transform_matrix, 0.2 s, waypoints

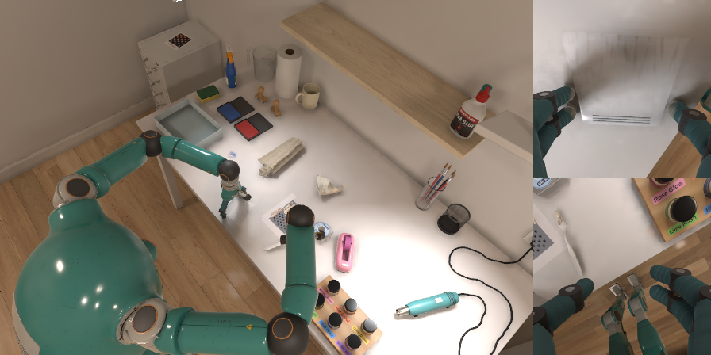R 509 -259 193, 0 0 -100, -50 -87 0, 57, tips 0 -38 146, 12 36 147, -12 36 147. L 522 89 16, 1 1 -100, -95 -32 -1, 96, tips 0 57 145, 12 -56 146, -12 -56 147. Base. Camera 124 -557 1305, 37 42 -82, 77 -63 3
right matrix: 0.869 -0.495 -0.004 0.509 -0.495 -0.869 0.001 -0.259 -0.004 0.001 -1.000 0.193; gripper: 0.057; thumb: 0.000 -0.038 0.146; index: 0.012 0.036 0.147; middle: -0.012 0.036 0.147
left matrix: 0.320 -0.947 0.005 0.522 -0.947 -0.320 0.007 0.089 -0.005 -0.007 -1.000 0.016; gripper: 0.096; thumb: 0.000 0.057 0.145; index: 0.012 -0.056 0.146; middle: -0.012 -0.056 0.147
base: 0.000 0.000 0.000

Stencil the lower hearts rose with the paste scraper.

right matrix: 0.867 -0.499 -0.002 0.509 -0.499 -0.867 -0.002 -0.259 -0.001 0.003 -1.000 0.193
left matrix: 0.452 -0.892 0.004 0.513 -0.892 -0.452 0.008 0.086 -0.005 -0.007 -1.000 0.015; gripper: 0.084; thumb: 0.000 0.052 0.145; index: 0.012 -0.049 0.146; middle: -0.012 -0.048 0.147
